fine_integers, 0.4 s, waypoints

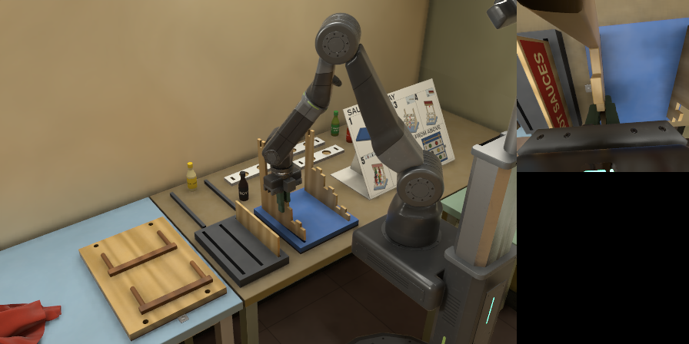R 380 212 913, -6 0 -100, 0 -100 0, 8. Base. Camera -660 986 1844, 71 -47 -53, -56 -83 -3
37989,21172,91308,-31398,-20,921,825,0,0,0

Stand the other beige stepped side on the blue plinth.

37990,21190,90227,-31386,-3,638,28,3,14,0
